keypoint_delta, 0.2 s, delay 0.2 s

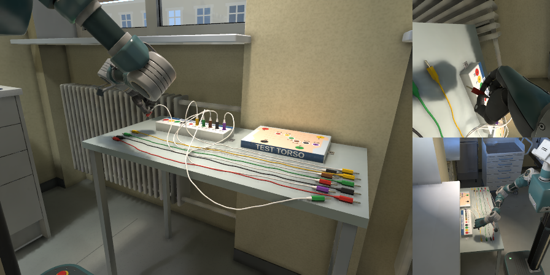R -218 247 1023, 53 84 -10, 23 -3 97, 0, tips 18 36 105, 19 57 108, 6 45 63, -10 43 56, -22 41 51. Base. Camera 338, 0 32 95, 100 -1 0

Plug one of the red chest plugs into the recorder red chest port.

R587531508583419523575420515t503517490i503484490m500500500r500500500l501500500 B500500500
